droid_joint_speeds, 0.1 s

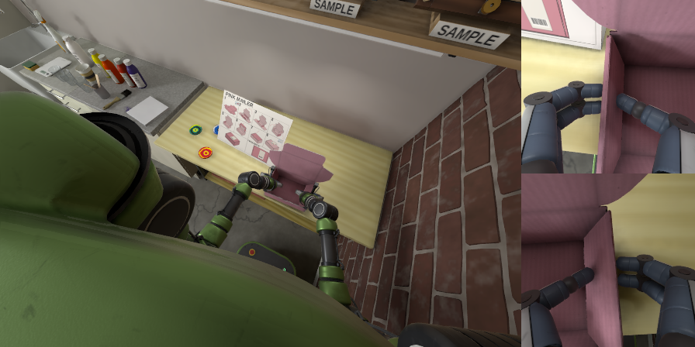R joints -20 -10 94 35 -47 79, 503 -52 41, 59 -5 -81, 2 -100 7, 26, tips 0 -25 129, 12 18 129, -12 18 129. L joints 0 -14 98 44 -58 61, 496 164 40, 59 6 -81, 2 -100 -7, 12, tips 0 17 129, 12 -12 129, -12 -11 129. Torso joints 780. Base. Camera 89 29 916, 42 21 -89, 45 -90 0

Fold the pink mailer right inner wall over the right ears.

[0.00, 0.00, 0.00, 0.00, 0.00, 0.00, 0.83, 0.000, 0.000, 0.000, 0.000, 0.000, 0.000, 0.000, 0.000, 0.000, 0.00, 0.00, 0.00, 0.00, 0.00, 0.00, 1.00, 0.000, -0.004, -0.018, 0.000, 0.000, 0.000, 0.000, -0.009, 0.010, 0.000, 0.000, 0.000, 0.00]
